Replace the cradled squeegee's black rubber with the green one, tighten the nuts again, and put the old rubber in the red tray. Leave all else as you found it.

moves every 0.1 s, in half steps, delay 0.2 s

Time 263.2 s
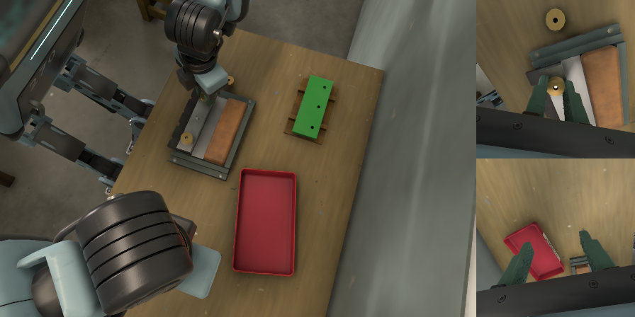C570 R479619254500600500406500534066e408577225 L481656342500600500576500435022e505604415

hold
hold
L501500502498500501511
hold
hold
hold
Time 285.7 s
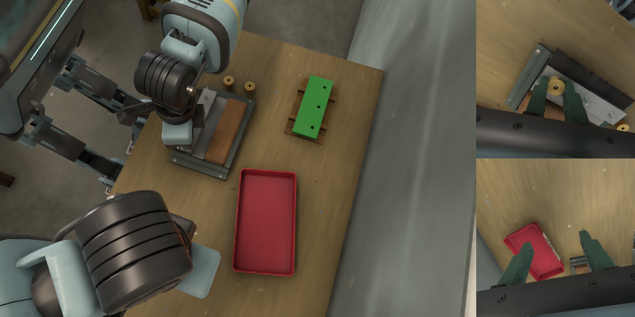C570 R479619254500600500406500534066e408577225 L472656316501600500479501598022e499609389

L500500500501384502500
L500500500501386502500e500504500
L498500501501386502500
L498500501500386503500
L500500500500386503500e500508503
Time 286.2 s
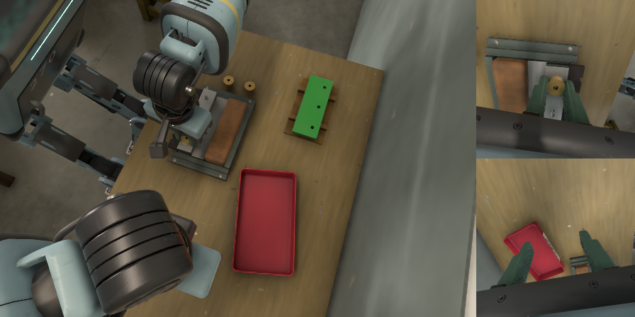C570 R479619254500600500406500534066e408577225 L471656316501600500402501517022e499609388

L500500500500384503500
L500500500500384503500
L500500500501386502500e500502500
L500500500498386501500
L500500500498386501500
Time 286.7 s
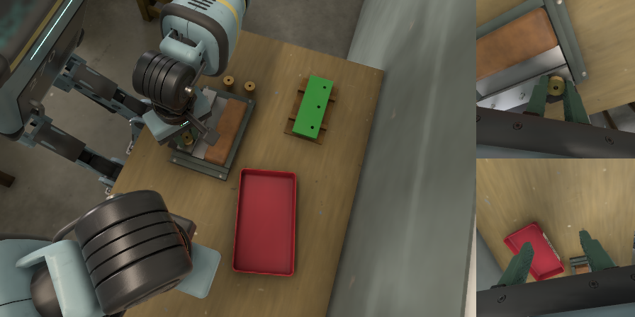C570 R479619254500600500406500534066e408577225 L471656316501600501430501429022e499611388

L500500500501386502500
L501500502501386502500e500510503
L501500502500384500500
L501500502500386500500e500506503
L501500502500394500500
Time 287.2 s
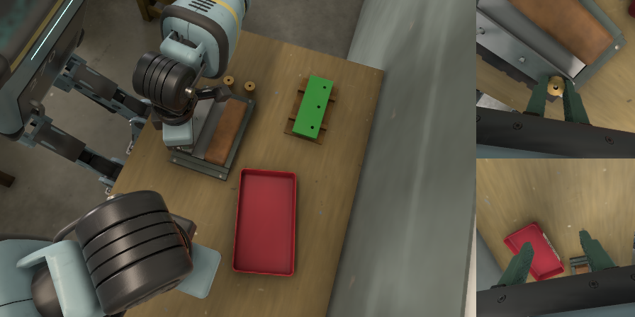C570 R479619254500600500406500534066e408577225 L471656316500600500529500404022e498613388

L501500502500434500500
L501500502500476500500
hold
hold
L501500502500502500511
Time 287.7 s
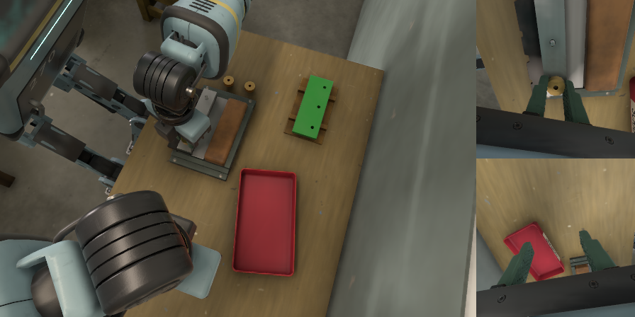C570 R479619254500600500406500534066e408577225 L471656316500600500580500440022e498614388

hold
hold
hold
L500500500500508500500
L500500500500546500500
